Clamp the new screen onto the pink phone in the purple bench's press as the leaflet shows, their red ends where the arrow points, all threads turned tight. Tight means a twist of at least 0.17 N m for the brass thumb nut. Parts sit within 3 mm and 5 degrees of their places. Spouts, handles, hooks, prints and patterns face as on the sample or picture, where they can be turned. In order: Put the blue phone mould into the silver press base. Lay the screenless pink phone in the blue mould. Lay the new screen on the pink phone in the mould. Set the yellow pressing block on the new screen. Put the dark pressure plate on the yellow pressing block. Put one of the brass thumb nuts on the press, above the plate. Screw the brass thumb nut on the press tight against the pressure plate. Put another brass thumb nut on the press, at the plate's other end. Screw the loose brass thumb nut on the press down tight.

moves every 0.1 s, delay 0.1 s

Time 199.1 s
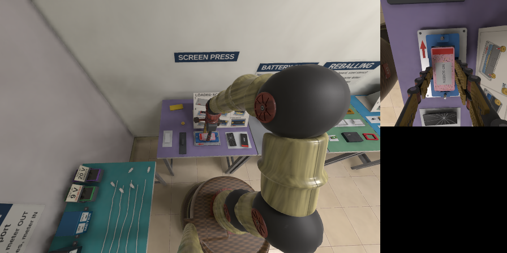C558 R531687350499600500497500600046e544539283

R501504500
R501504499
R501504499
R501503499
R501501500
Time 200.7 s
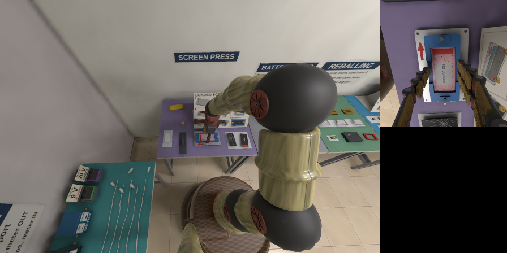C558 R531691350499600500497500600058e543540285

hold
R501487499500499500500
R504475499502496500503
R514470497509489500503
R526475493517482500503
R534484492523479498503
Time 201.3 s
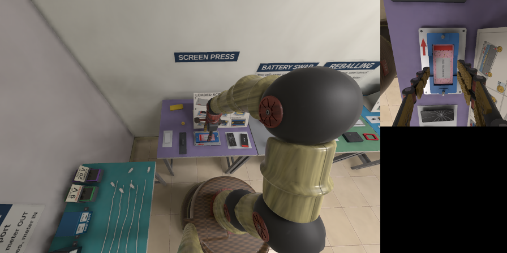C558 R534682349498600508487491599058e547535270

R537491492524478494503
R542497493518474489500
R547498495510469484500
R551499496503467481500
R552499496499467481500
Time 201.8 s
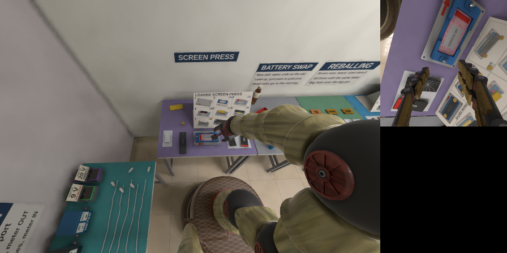C558 R555679347501592538440470575062e550534255

R550499496494469483500
R548499497489472486500
R545499499483474491500
R542500500477476496500
R538505501477477500500
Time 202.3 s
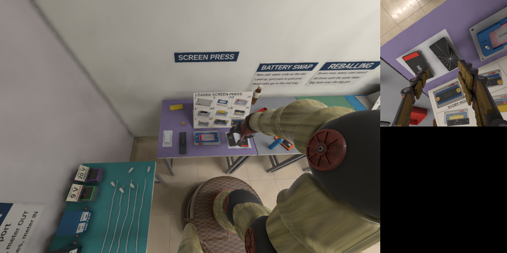C558 R576679346506596527408494539062e553534261

R535512500480479502500
R524517499487485502500
R511518499494493500500
R501512498
R499504499
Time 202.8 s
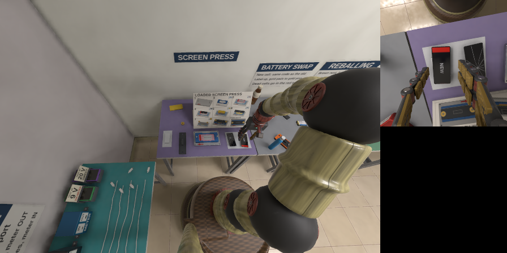C558 R590686345499600500400499510061e563539281

hold
hold
hold
hold
R499499499
R498499498
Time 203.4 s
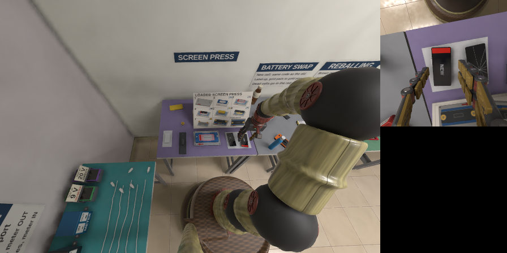C558 R590687346500600500400500510061e563539282

hold
hold
hold
R504505500
R507510499500501500500
R506511499
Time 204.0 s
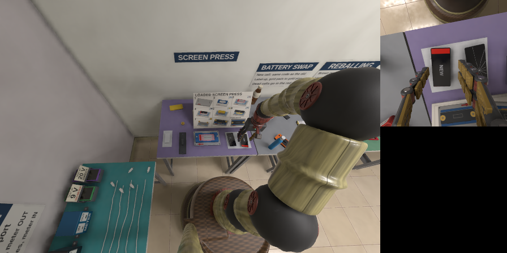C558 R591688346500600500401500510061e565540284

R502506500501501500477
R500502499
R499500498
R500499499500500500500
hold
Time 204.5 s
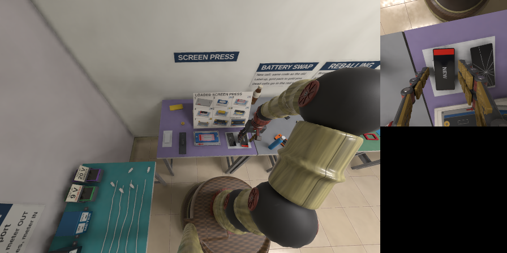C558 R592691345500600500401500511059e565541285

hold
hold
hold
hold
R498487499500501500500
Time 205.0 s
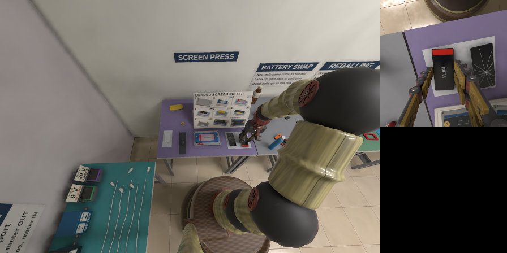C558 R592691345500600500401500511043e565541285

R495475499502504500500
R480468499509513498500
R463470499515523497500
R450477499518530499500
R447486501517533504500
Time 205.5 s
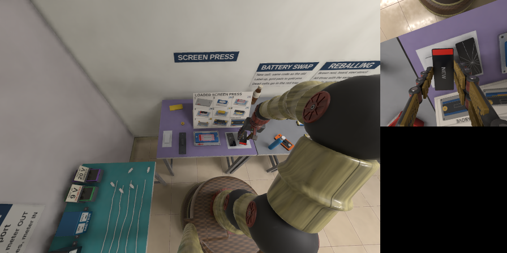C558 R584681345504599511404500529043e557536271

R447495503511534509500
R448499504505534513500
R448501504501535515500
R448502504499535514500
R448504505492534511500
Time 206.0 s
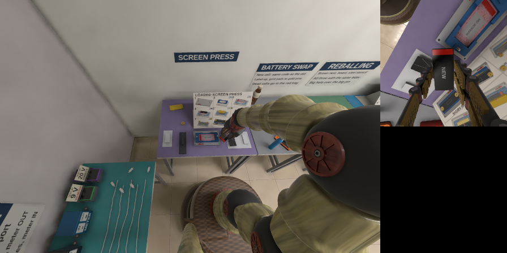C558 R557678347503597526439482577043e550534260

R449507506485532509500
R454510507483528506500
R461512506486523503500
R475514503491516502500
R489515500496509501500
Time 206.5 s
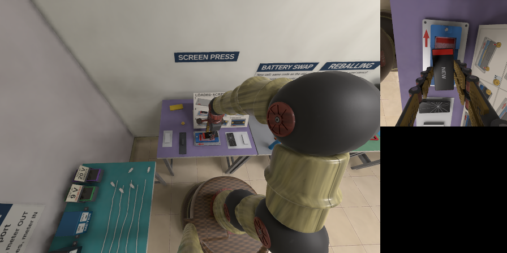C558 R533682350501600504489496599043e545536277

R499511498
hold
hold
R500498500
hold
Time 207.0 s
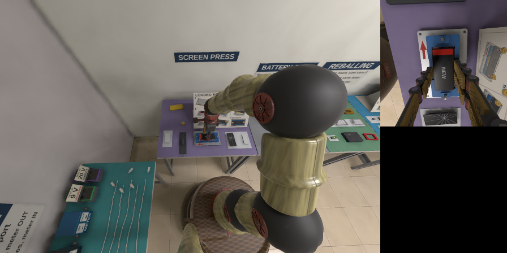C558 R530687350500600500497500600043e543539283

hold
R501499500
R502498500
hold
hold
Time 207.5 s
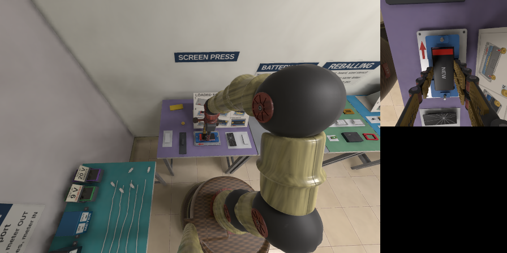C558 R530687350500600500497500600043e543539283

hold
R501502500500500501500
R501505500
R502506499
R501504499
hold
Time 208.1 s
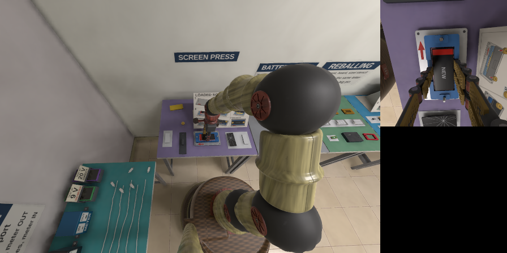C558 R531689351500600500497500600043e543540284

hold
hold
R501499499
R501500499
hold
hold
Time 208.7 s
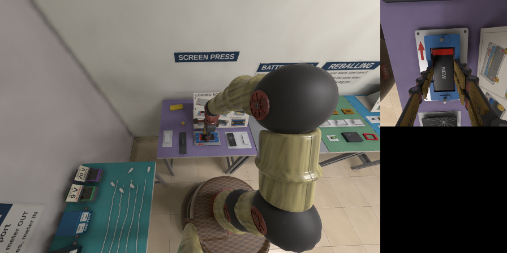C558 R530690351500600500497500600043e543540285

hold
R501499499500500500511
hold
hold
hold
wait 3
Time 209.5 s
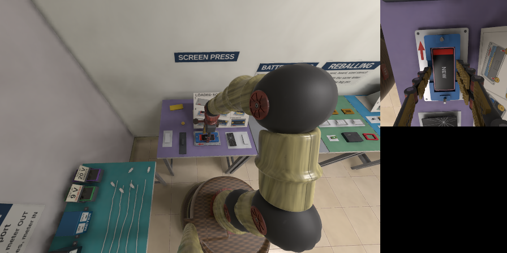C558 R531690350500600500497500600054e543540285

hold
R500486499
R496474500502500501500
R481470503508499502500
R465476506514499504510
R455485508519498507500
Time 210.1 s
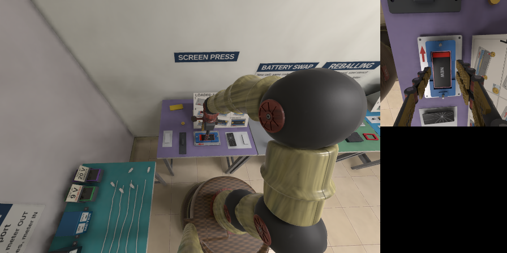C558 R525681351498600508497492600054e543537278

R453493510521498509500
R449498516519498509500
R445499526514497509500
R448499540508497506500
R456499551503497503500
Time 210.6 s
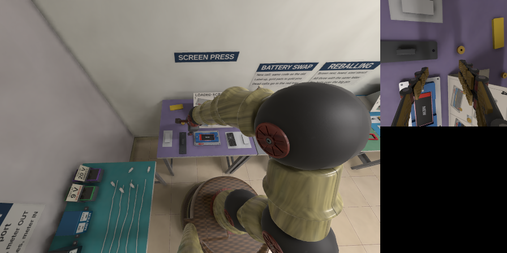C558 R497679364484592537496462592064e538538275

R465498561501497501500
R474498565500497500500
R482497563494498496500
R486496558487498493500
R487496553483498491500
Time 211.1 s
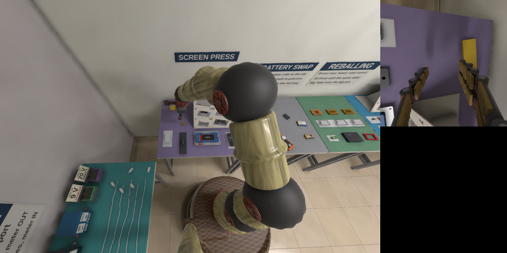C558 R484678392486594530491468594064e529545294

R488498547482498491500
R489501542484499492500
R491507537487499494500
R494513527492499497500
R498516514497499499500
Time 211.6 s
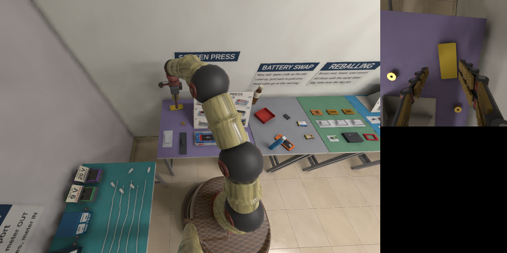C558 R479680414500600501486499599064e518565322

R501512503
R501505498
hold
hold
hold
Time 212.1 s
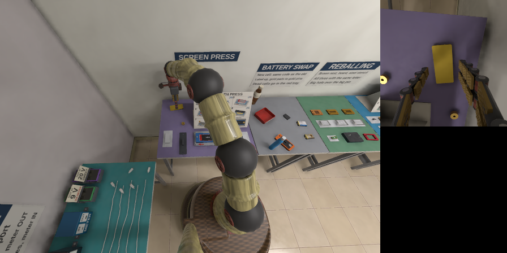C558 R478685416500600500485500599064e516571328

R500505499500498500500
R499510498500497500500
R499513498500497500500
R500511499500499500477
R501509499
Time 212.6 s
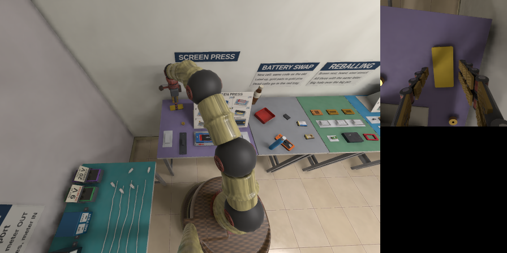C558 R477690416500600500482500598064e515574329

R501506499
R501502499
hold
hold
hold
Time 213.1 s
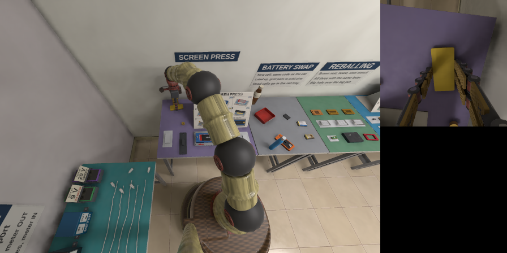C558 R477692416500600500482500598046e515575330

hold
R501498499500500500495
Re500511500
Re500511500
hold
hold
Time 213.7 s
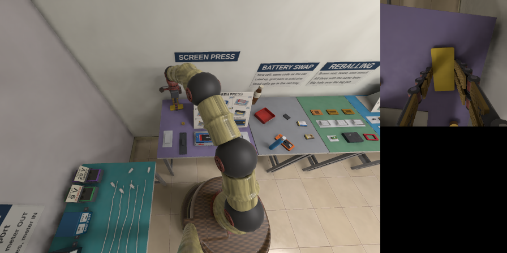C558 R477692416500600500482500598045e515576329

R501486499
R501474496501500501500
R505466483507501503500
R511469466511501505500
R514474456516502507500
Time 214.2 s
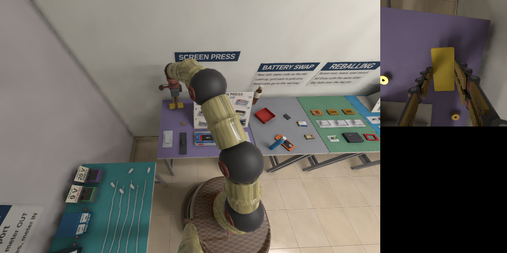C558 R480682409496600508483491598045e520563317

R515482454518502509500
R516491449517502509500
R518494442513502508500
R520495435507503505500
R522497433501503503500
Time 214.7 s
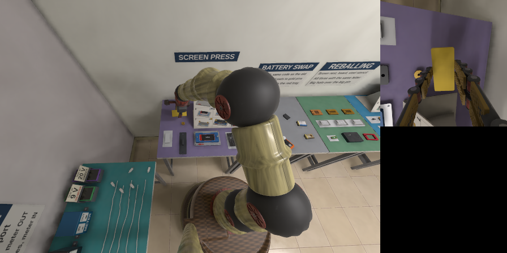C558 R487677382484592535490463592045e532544286

R526498435498503501500
R532499439497503500500
R541500448493504497500
R550502462487504493500
R556504478481503490500
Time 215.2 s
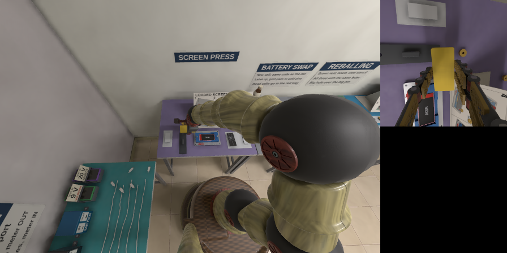C558 R503677356486594531495468595045e541538268

R557505491478503490500
R553507497480502491500
R545509498486502494500
R532511498492501496500
R517512499
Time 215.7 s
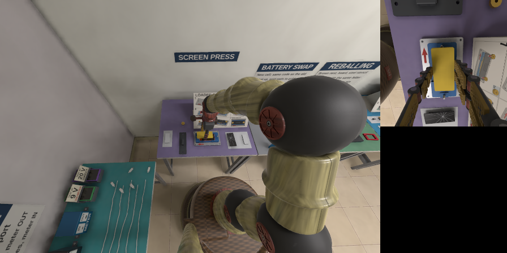C558 R528682350499600502497498600045e544538275

R506510500
R502505500
R501500500
hold
hold
R501501500
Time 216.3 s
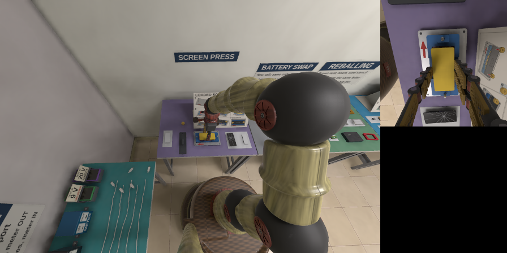C558 R530686350500600500497500600045e544540280

R501503500
R501504500
R501504500
R501504499
R501503499
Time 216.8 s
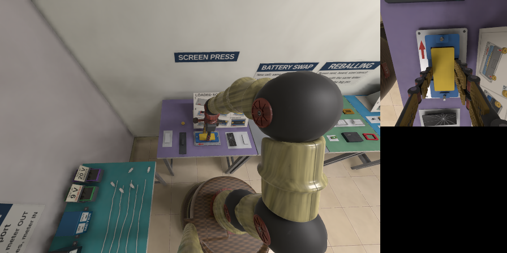C558 R531688351500600500497500600045e543541282

R500501499
hold
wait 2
R501500499500501500512
hold
R501500499500500500500
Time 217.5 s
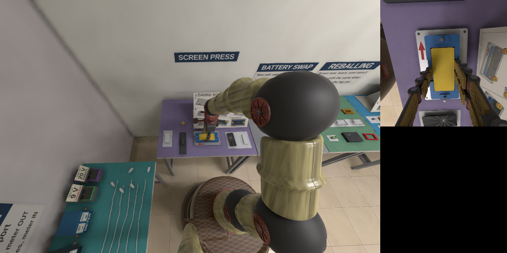C558 R530689351500600500498500600045e543541283

hold
hold
hold
hold
hold
R500487499501498500500
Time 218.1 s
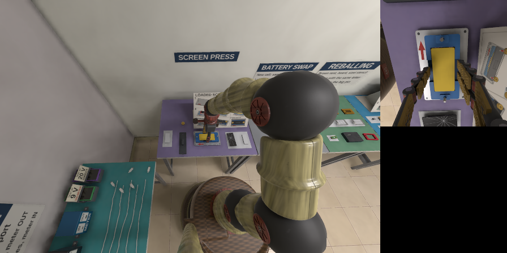C558 R530689351500600500497500600057e543541283

R499476499502495501479
R493473496510489502500
R487481492518482503500
R482487489523478502500
R480491490523476502500
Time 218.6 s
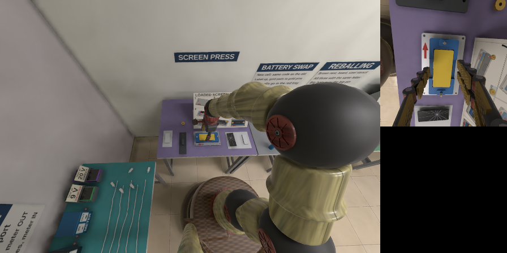C558 R526680349496598517478482596054e546536263

R476494491518472499500
R472496492512468496500
R469497492507466493500
R468497492503465491500
R468497492500465490500
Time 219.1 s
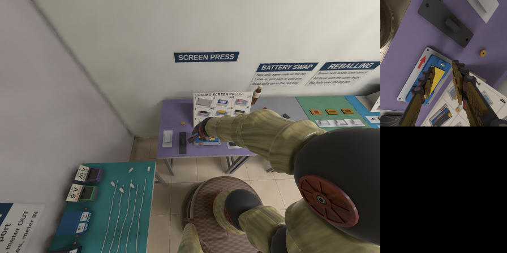C558 R514678345487592537437464568036e548536255

R468497493496466489500
R470497494489469488500
R473499496483473486500
R475505498481475487500
R478510498482477488500
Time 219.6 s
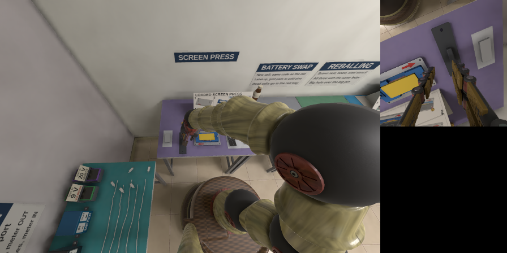C558 R498677342491598518404486524036e541536265

R487514498488484493500
R496514498
R502509498499498501500
hold
hold
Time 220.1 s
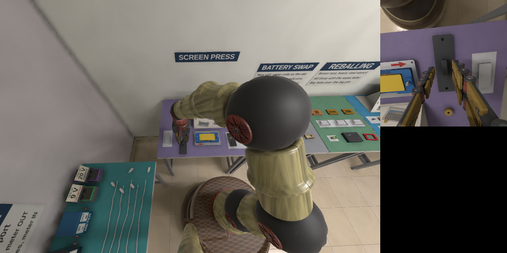C558 R492684341500600500400500502036e532540279

hold
R499505501500498500500
R498511502500496500500
R498513501
R499510500501499500472
